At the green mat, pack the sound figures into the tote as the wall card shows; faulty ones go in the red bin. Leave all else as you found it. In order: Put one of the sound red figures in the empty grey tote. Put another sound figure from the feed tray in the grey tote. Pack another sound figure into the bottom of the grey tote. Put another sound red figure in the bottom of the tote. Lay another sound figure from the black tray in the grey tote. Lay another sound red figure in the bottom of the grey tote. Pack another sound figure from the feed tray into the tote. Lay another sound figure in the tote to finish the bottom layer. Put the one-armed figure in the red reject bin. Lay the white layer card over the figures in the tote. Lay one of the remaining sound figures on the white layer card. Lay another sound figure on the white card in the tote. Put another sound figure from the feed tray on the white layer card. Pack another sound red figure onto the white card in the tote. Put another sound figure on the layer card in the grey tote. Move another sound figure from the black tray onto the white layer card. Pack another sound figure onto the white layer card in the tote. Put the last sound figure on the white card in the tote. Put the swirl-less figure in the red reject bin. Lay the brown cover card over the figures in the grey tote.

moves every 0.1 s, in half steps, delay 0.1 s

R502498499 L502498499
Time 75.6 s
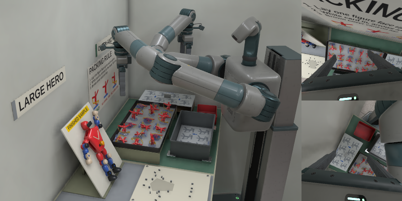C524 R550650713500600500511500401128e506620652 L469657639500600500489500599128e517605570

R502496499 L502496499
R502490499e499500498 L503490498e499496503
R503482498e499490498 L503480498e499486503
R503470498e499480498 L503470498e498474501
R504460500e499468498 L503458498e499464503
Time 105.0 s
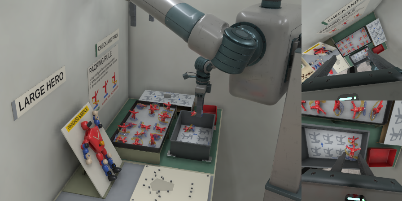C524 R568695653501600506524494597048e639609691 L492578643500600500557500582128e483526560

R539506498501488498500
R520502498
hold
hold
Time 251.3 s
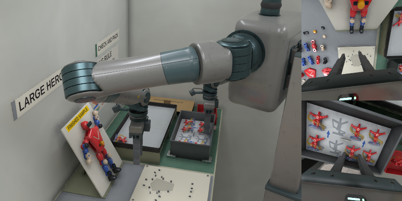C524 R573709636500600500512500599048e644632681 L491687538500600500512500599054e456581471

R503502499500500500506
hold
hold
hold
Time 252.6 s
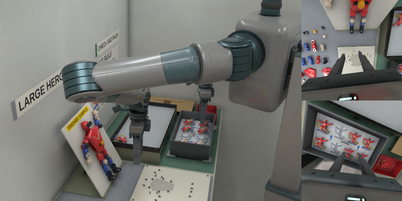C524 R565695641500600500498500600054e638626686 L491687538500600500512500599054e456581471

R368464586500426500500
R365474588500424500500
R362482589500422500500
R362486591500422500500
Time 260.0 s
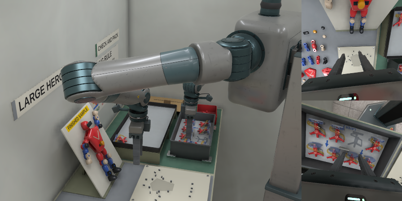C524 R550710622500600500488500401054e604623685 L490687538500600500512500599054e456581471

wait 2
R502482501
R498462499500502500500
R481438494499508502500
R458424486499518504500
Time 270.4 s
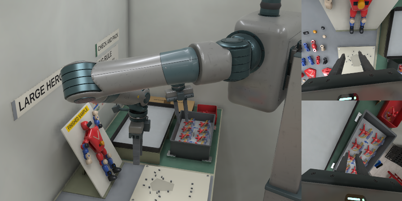C524 R540694633516599496597484517028e599622684 L490687538500600500512500599054e456581471

R345468564496430518500
R345468564499428516500
R345470564499428516500
R348470563501430517500
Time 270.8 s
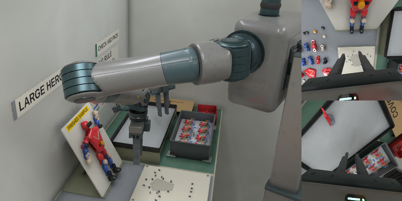C524 R516690642509600497585493551028e586615682 L490687538500600500512500599054e456581471

R353472560501434515500
R370474553502446513500
R390478545501458511500
R421484535502474507500
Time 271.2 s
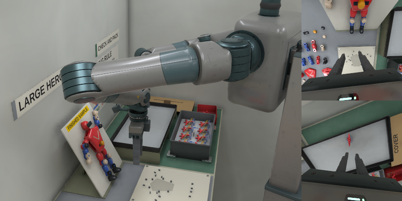C524 R494686652503600499563499578028e573609678 L490687538500600500512500599054e456581471

R446488524
R472494514
R487496506501498503500
hold
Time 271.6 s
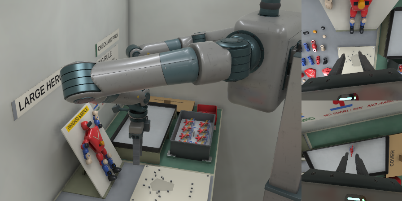C524 R483684656501600500554500584028e566606674 L490687538500600500512500599054e456581471

hold
hold
R502512501
R502526501
R503546499
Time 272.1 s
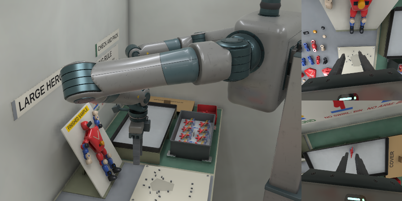C524 R482684656500600500553500585028e565606674 L490687538500600500512500599054e456581471

R503558499
R503560499
R503554499
R502538501
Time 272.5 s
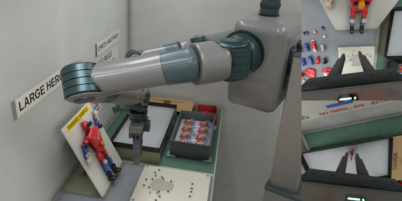C524 R482692656500600500553500585028e565610671 L490687538500600500512500599054e456581471

R504526501
R504514501
hold
hold
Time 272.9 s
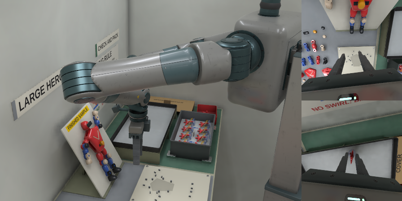C524 R482697656500600500553500585028e565613670 L490687538500600500512500599054e456581471

hold
R503498499500500500482
hold
hold
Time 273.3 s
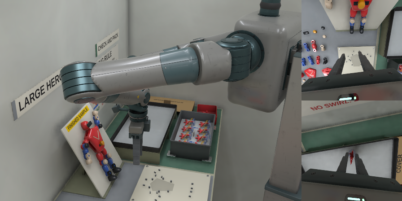C524 R482697657500600500553500585014e565613670 L490687538500600500512500599054e456581471

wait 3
R504482501
R509464503
R533444513500504500500
R565432526500508500500
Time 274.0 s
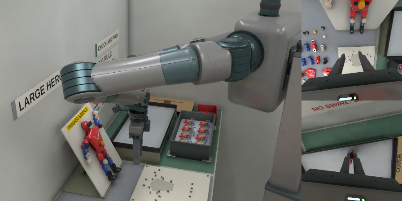C524 R482696656500600500553500585014e565612671 L490687538500600500512500599054e456581471

R605440544500514500500
R639452557500520500500
R659472566498524499500
R669488569498526499500e654486575
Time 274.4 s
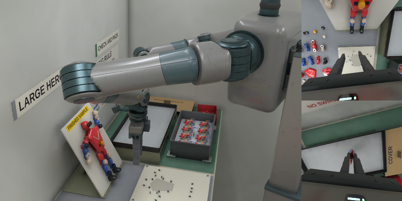C524 R494687662499600501558500581014e577608681 L490687538500600500512500599054e456581471

R671500570498526499500
R671508570499526497500
R671514568499526497500
R669520568499526497500
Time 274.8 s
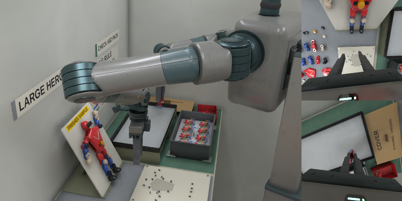C524 R519686672499600500569500573014e602606692 L491687538500600500512500599054e456581471

R669524568500526500500
R669528569500526500500
R667530569500526500500
R665534568500526500500
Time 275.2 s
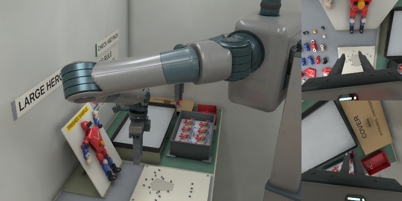C524 R544690683499600500578500563014e627604696 L491687538500600500512500599054e456581471

R664538566501526498500
R658542564501524498500e620460490
R638544555501520498500
R613542547
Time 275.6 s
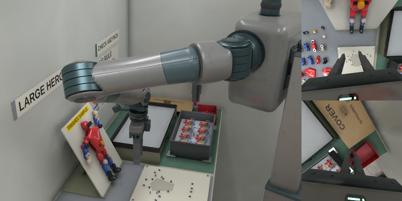C524 R569695693500600500586500552014e649599695 L491687538500600500512500599054e456581471

R576534530500508500500
R547526518
R523514508
hold
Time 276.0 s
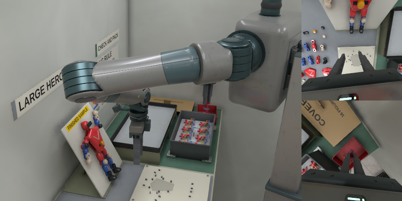C524 R583701700500600500589500546014e659596694 L491687538500600500512500599054e456581471

hold
hold
hold
hold
hold
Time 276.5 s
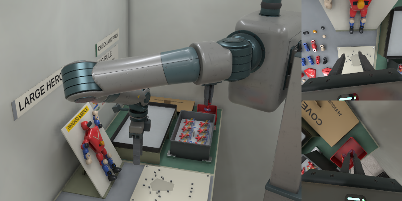C524 R585703700500600500589500546014e660596694 L491687538500600500512500599054e456581471

R499496496
hold
hold
R499498497
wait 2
R501512498
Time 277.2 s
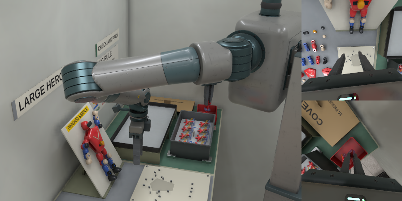C524 R584702700500600500589500546014e660596694 L491687538500600500512500599054e456581471

R503528499
R503544497
R503550499
R501544498
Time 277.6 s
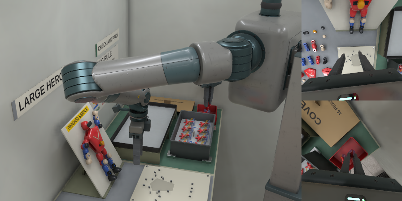C524 R584706700500600500589500546014e659597693 L491687538500600500512500599054e456581471

R501534498
R501518498
R501508496500500500510
R501502496500500500508
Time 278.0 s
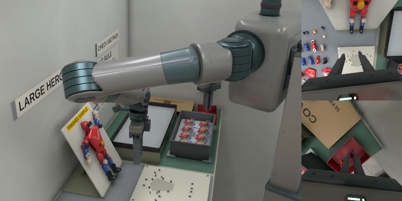C524 R584712700500600500589500546014e657600693 L491687538500600500512500599054e456581471

hold
hold
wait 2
R501482498
R501466498
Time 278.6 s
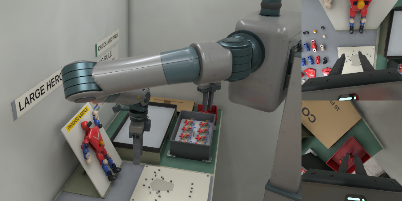C524 R584712700500600500589500546022e657601693 L491687538500600500512500599054e456581471

R495442503500498500500
R481428506500494500500
R445430519500478500500
R406444534500460500500
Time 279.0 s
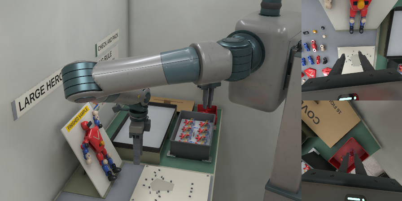C524 R584706700500600500588500547022e658598693 L491687538500600500512500599054e456581471

R373460546500444500500e392520519
R356472553500434500497
R349480555502428501500
R348484556502426501500
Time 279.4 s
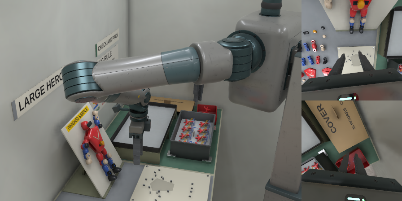C524 R568699706500600499575500567019e646600696 L491687538500600500512500599054e456581471

R351488553501428503500
R358490553502432501500
R375492546502442501500
R394492538502452501500
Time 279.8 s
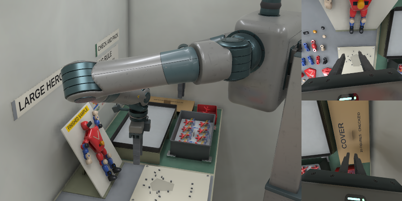C524 R545698715500600499545501589019e624603696 L491687538500600500512500599054e456581471

R421494528502468501500
R447496518
R471496511
hold
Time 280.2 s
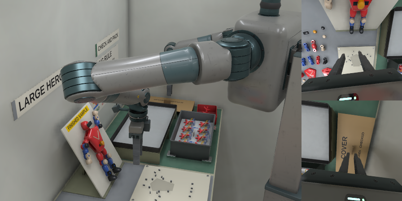C524 R531697720501600499525501597019e608605694 L490687538500600500512500599054e456581471

R496498501
hold
hold
hold
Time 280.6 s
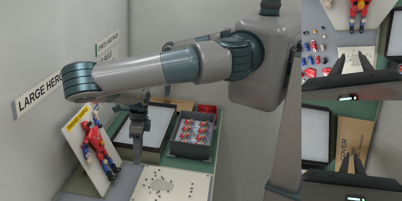C524 R529697721500600500524500597019e606605693 L491687538500600500512500599054e456581471

R503512499
R503526499
R503546499
R501558498
R501558498
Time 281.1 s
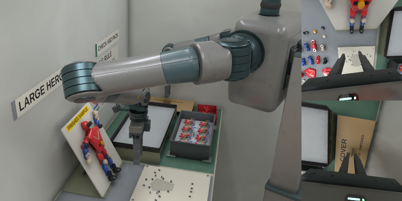C524 R529700721500600500524500597019e605606693 L491687538500600500512500599054e456581471

R501552498
R503538499
R503526499
hold
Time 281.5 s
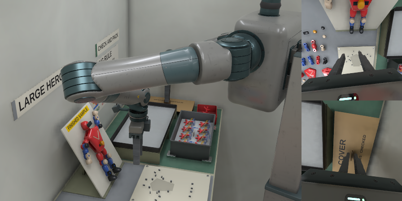C524 R529709721500600500524500597019e602611690 L490687538500600500512500599054e456581471

hold
hold
hold
R501498498502500501482
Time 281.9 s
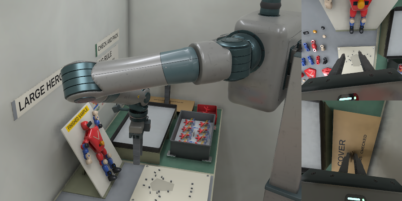C524 R529711721500600500524500597019e602612690 L491687538500600500512500599054e456581471

hold
hold
hold
R503498499499500502500
hold
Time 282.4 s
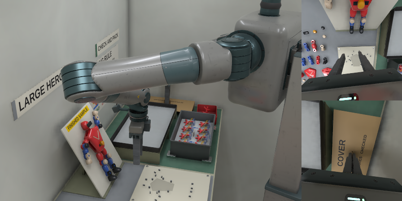C524 R529711721500600500524500597003e602612690 L491687538500600500512500599054e456581471

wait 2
R501498498
hold
R501488498
R501470498
R503436499
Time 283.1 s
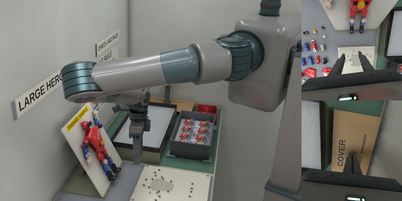C524 R529711721500600500524500597003e602612690 L491687538500600500512500599054e456581471

R503394499
R503364491500502500500
R507352479498506499500
R518366447499522497500
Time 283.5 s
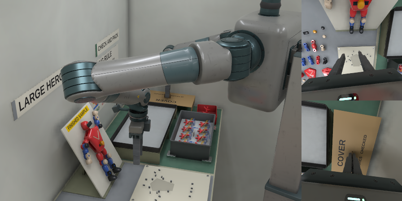C524 R529698721499600501524500597003e607606693 L491687538500600500512500599054e456581471

R531394407499544497500e554452522
R544426369498566499500
R553456343498580499500
R557478329498588499500
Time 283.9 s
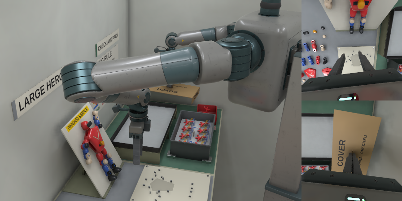C524 R532681711499600501541499591003e615597697 L491687538500600500512500599054e456581471

R557494323498590499500
R556504322498592499500
R556510322498594499500
R556516322498594499500
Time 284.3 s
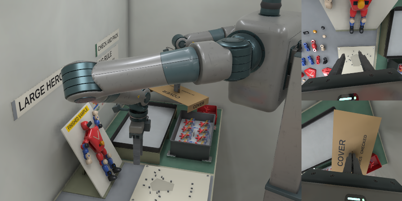C524 R540678685499600501577500564003e624599698 L491687538500600500512500599054e456581471

R557520323498594499500e494548485
R557522323496592501500
R556524327497590501500
R550524338498582499500
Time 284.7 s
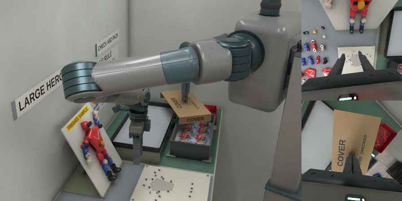C524 R548681659499600501598500520003e624606696 L491687538500600500512500599054e456581471

R546522357498566499500
R536518386498548499500
R528514417498528499500
R518508447
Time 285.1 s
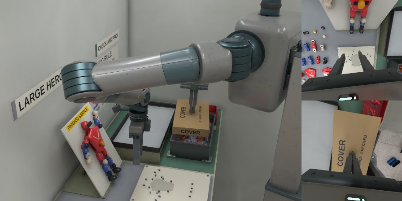C524 R555685637500600501598501482003e620617691 L491687538500600500512500599054e456581471

R512504470
hold
hold
hold
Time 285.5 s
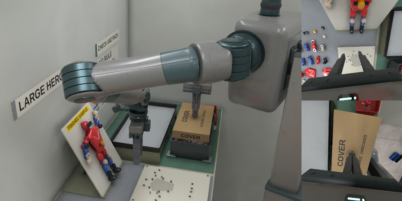C524 R557686630500600500597500476003e618621689 L490687538500600500512500599054e456581471

hold
hold
hold
R502500501
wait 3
R502510501
R502522501
R502540501e506510496
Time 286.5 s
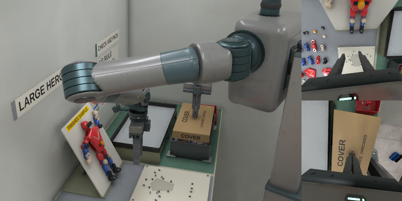C524 R557686630500600500597500476003e618621689 L491687538500600500512500599054e456581471

R502550501
R503554499
R503552499
R503544499
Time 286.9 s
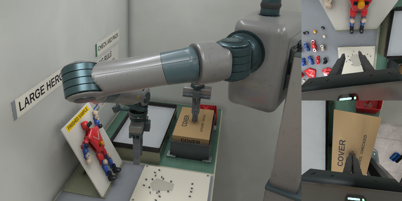C524 R557693630500600500597500476003e619623688 L491687538500600500512500599054e456581471

R502534501
R502524501
R503516499
hold
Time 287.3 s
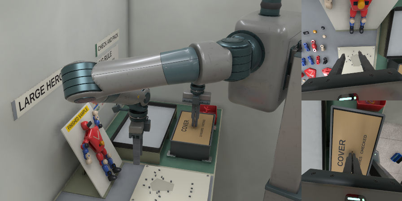C524 R557699630500600500597500476003e621625686 L491687538500600500512500599054e456581471

R501504498
hold
hold
R502500501500500500515
hold
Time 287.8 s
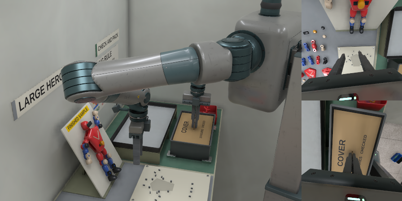C524 R557700630500600500597500476003e621626686 L491687538500600500512500599054e456581471

hold
hold
R501496498
R501484498
R502466501
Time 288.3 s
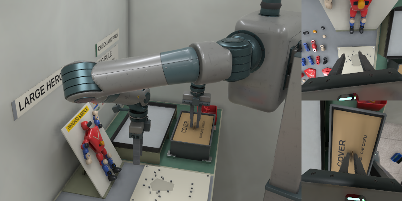C524 R557700630500600500597500476018e621626686 L491687538500600500512500599054e456581471

R506436515
R511408531e509444530
R516392552e523424539
R519390568e537414542
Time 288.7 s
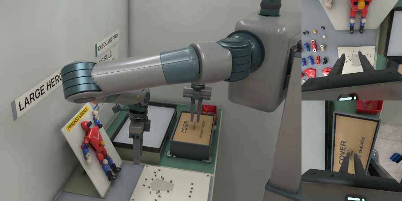C524 R558691633500600500597500476018e621622688 L490687538500600500512500599054e456581471

R520402572
R519420568500500500540
R516442552500500500540
R513462538500500500532
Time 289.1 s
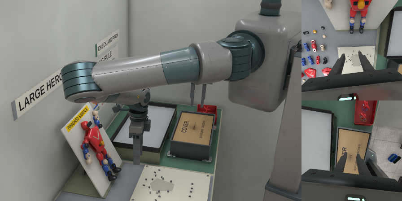C524 R561677643500600500597500476053e627610694 L491687538500600500512500599054e456581471

R508476522
hold
hold
hold
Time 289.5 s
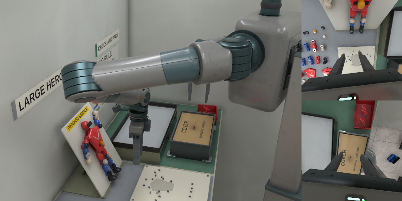C524 R561673647500600500597500476070e631606695 L491687538500600500512500599054e456581471

hold
hold
hold
hold
